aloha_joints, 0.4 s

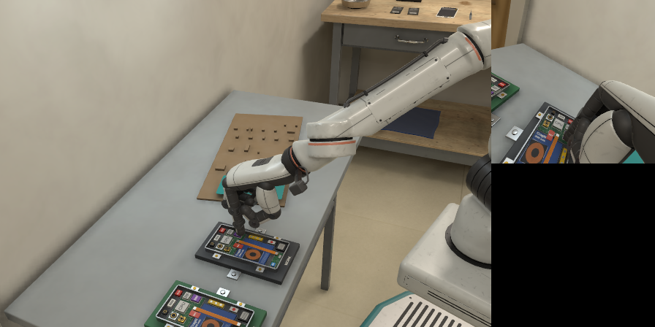R joints -53 -2 122 -56 29 70, 445 428 37, 9 19 -98, 95 29 15, 0, tips 30 62 114, 25 66 176, 9 62 105, -14 57 94, -32 55 85. Torso joints 346. Base. Camera -74 927 706, 58 -58 -57, -74 -67 -5
[-0.924, -0.036, 2.131, -0.982, 0.500, 1.219, 0.00, 0.030, 0.062, 0.114, 0.025, 0.066, 0.176, 0.009, 0.062, 0.105, -0.014, 0.057, 0.094, -0.032, 0.055, 0.085, 0.346, 0.000, 0.000, 0.000]

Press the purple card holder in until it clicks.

[-0.921, -0.033, 2.098, -0.917, 0.535, 1.127, 0.00, 0.031, 0.062, 0.114, 0.024, 0.069, 0.177, 0.009, 0.062, 0.105, -0.014, 0.057, 0.094, -0.032, 0.055, 0.085, 0.345, 0.000, 0.000, 0.000]
